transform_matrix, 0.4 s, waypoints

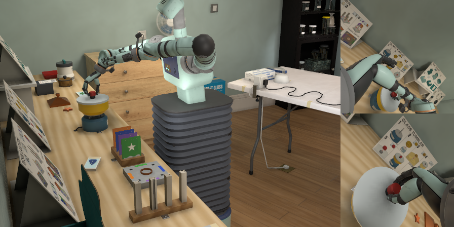R 498 -101 190, -1 0 -100, 100 -3 -1, 30, tips 13 18 104, 19 61 105, 3 60 105. L 432 84 413, 28 -96 -5, -90 -28 33, 81, tips 13 10 103, 18 -89 104, 3 -89 105. Base. Camera 923 1859 783, -38 -86 -34, -91 41 -2
right matrix: 0.026 1.000 -0.010 0.498 1.000 -0.026 0.002 -0.101 0.001 -0.010 -1.000 0.190; gripper: 0.030; thumb: 0.013 0.018 0.104; index: 0.019 0.061 0.105; middle: 0.003 0.060 0.105
left matrix: 0.330 -0.901 0.282 0.432 0.048 -0.283 -0.958 0.084 0.943 0.330 -0.050 0.413; gripper: 0.081; thumb: 0.013 0.010 0.103; index: 0.018 -0.089 0.104; middle: 0.003 -0.089 0.105
base: 0.000 0.000 0.000

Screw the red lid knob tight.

right matrix: -0.730 0.684 -0.003 0.497 0.684 0.730 0.000 -0.103 0.002 -0.002 -1.000 0.190; gripper: 0.036; thumb: 0.012 0.015 0.104; index: 0.019 0.063 0.105; middle: 0.003 0.064 0.105
left matrix: 0.330 -0.901 0.283 0.432 0.047 -0.283 -0.958 0.084 0.943 0.329 -0.051 0.413
